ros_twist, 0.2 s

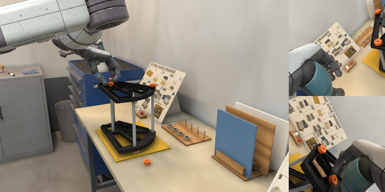R 642 77 285, 27 -39 -88, 95 28 16, 30, tips 21 33 153, 34 84 155, 9 83 155. L 643 356 328, 0 1 -100, -96 28 1, 29, tips 21 -34 153, 34 -83 155, 9 -83 154. Base. Camera 330 -981 547, 40 87 -30, 91 -42 -1

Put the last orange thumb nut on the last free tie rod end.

right_twist: {linear: {x: -0.019, y: -0.037, z: 0.096}, angular: {x: 0.03, y: 0.04, z: 0.05}}
right_gripper: {position: 0.033}
right_thumb: {thumb_x: 0.000, thumb_y: -0.006, thumb_z: 0.000}
right_index: {index_x: 0.000, index_y: 0.010, index_z: 0.000}
right_middle: {middle_x: 0.000, middle_y: 0.008, middle_z: -0.001}
left_twist: {linear: {x: 0.000, y: 0.000, z: 0.000}, angular: {x: 0.00, y: 0.00, z: 0.00}}
left_gripper: {position: 0.029}
left_thumb: {thumb_x: 0.000, thumb_y: 0.000, thumb_z: 0.000}
left_index: {index_x: 0.000, index_y: 0.000, index_z: 0.000}
left_middle: {middle_x: 0.000, middle_y: 0.000, middle_z: 0.000}
cmd_vel: {linear: {x: 0.000, y: 0.000}, angular: {z: 0.00}}
